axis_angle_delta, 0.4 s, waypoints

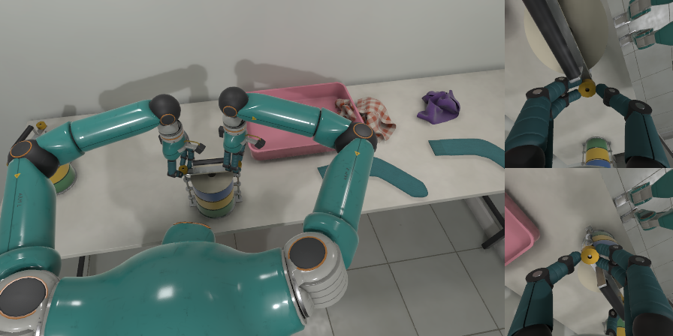R 437 -145 207, -1 0 -100, -88 47 1, 20, tips 0 -20 145, 12 18 146, -12 18 146. L 437 13 207, 1 -1 -100, -88 47 -1, 20, tips 0 18 145, 12 -18 146, -12 -19 146. Base. Camera -156 -99 987, 58 -9 -81, -15 -99 0

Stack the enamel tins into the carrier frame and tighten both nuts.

right position: 0.0 0.1 -0.1; rotation: 0.00 0.00 1.00 37.5; gripper: 2.2; thumb: 0.0 0.0 0.0; index: 0.0 0.2 0.0; middle: 0.0 0.1 0.0
left position: 0.0 -0.1 0.0; rotation: -0.01 0.02 1.00 37.5; gripper: 2.1; thumb: 0.0 0.0 0.0; index: 0.0 -0.2 0.0; middle: 0.0 -0.1 0.0
